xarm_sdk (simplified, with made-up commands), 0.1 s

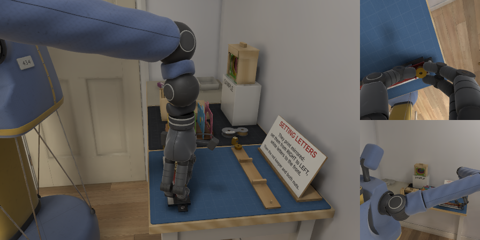R 759 -459 39, 1 -1 -100, -25 -97 1, 13, tips 0 -20 158, 15 16 160, -15 16 160. Base. Camera 792 -1012 481, -6 91 -41, 100 7 0
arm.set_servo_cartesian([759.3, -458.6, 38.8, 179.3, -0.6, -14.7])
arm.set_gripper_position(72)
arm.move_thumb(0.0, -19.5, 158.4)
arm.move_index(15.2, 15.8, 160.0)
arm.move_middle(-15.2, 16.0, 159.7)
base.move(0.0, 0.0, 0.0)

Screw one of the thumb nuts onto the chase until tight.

arm.set_servo_cartesian([759.9, -459.5, 38.3, 179.3, -0.5, -39.1])
arm.set_gripper_position(0)
arm.move_thumb(0.0, -17.4, 157.4)
arm.move_index(15.2, 12.7, 158.9)
arm.move_middle(-15.2, 13.7, 158.6)
